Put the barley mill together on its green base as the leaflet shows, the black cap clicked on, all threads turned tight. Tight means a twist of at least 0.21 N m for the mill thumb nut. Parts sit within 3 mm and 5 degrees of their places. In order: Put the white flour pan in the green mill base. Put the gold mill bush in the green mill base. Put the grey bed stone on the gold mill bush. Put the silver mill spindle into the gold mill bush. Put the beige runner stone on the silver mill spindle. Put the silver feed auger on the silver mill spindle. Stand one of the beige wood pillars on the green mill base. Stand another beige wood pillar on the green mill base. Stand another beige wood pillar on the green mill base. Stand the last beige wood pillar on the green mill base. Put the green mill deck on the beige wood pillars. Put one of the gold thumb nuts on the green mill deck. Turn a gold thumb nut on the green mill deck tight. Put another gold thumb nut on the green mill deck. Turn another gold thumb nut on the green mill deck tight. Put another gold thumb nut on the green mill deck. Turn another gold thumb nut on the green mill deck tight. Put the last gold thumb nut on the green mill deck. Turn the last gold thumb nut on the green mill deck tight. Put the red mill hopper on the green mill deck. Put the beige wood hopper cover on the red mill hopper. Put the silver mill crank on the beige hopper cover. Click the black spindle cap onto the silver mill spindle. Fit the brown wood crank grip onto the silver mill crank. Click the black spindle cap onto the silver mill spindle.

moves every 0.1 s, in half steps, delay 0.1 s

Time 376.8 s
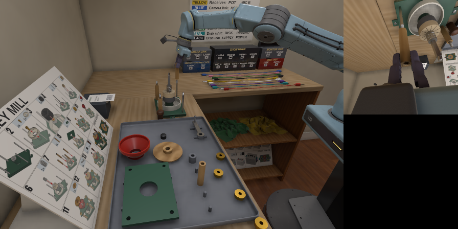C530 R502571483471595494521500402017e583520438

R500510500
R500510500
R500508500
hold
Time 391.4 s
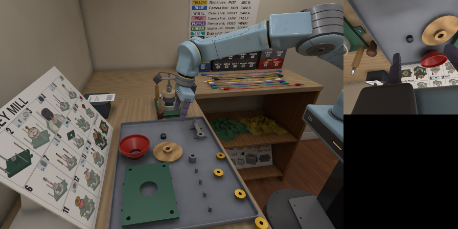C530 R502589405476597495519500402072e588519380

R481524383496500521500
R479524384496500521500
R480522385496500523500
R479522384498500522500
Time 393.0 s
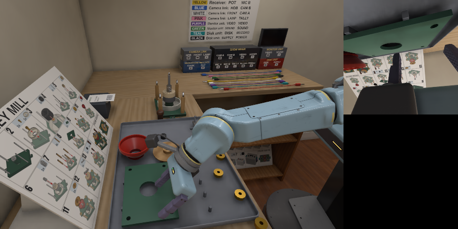C530 R490603334437577489517500401072e601545349

R483518498
R475530496
R474534494
R479528496
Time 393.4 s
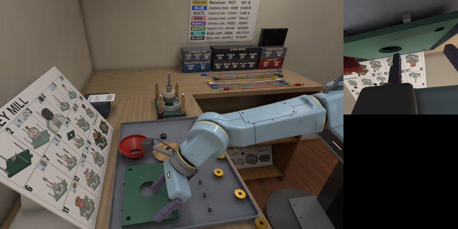C530 R487607334437577489517500401072e598551352

R486518496
hold
R497504499
hold
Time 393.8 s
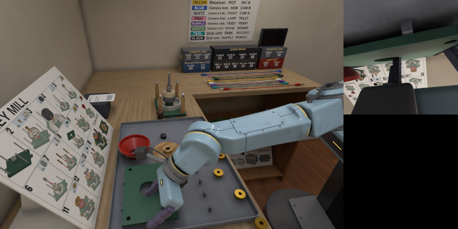C530 R484611333437577489517500401072e594557356

R500500500500500500488
hold
hold
hold
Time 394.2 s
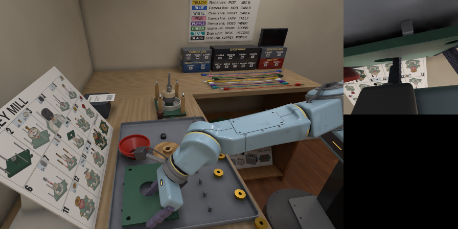C530 R483611333437577489517500401066e594557356

hold
hold
R500500500500500500490
hold
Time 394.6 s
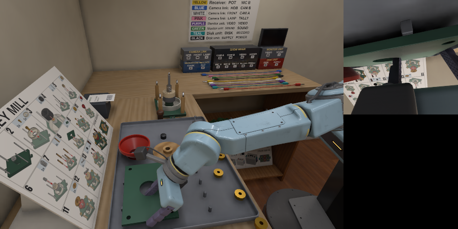C530 R483611333437577489517500401066e594557356

hold
R500488500
R501472502
R501448506
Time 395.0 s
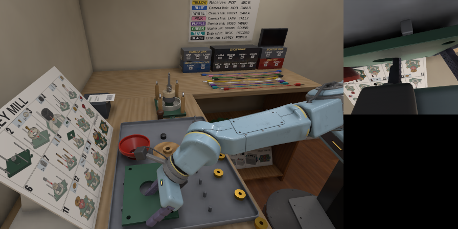C530 R483610333437577489517500401065e594557356

R502430512
R502424524
R503430539
R504440557
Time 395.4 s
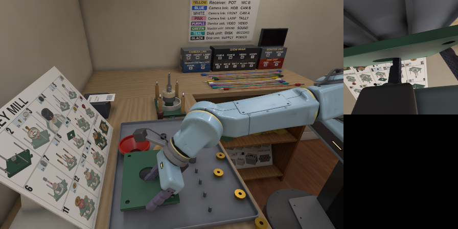C530 R484598336437577489517499401065e595547355

R507448571e511440503
R508458589
R510464604
R510466613
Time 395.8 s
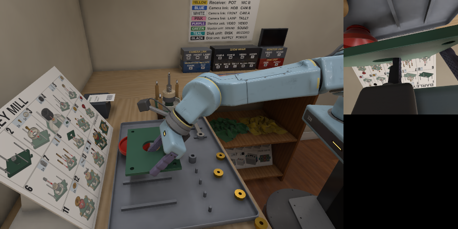C530 R485587351437577488517499401065e597533357

R512466612
R512466612
R511466615e492450548
R510468613
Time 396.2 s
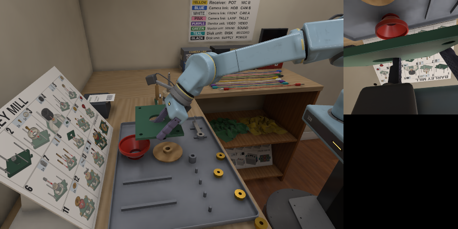C530 R487580375437577488517499401065e596519366

R509468612
R510466613
R513466614
R512466612
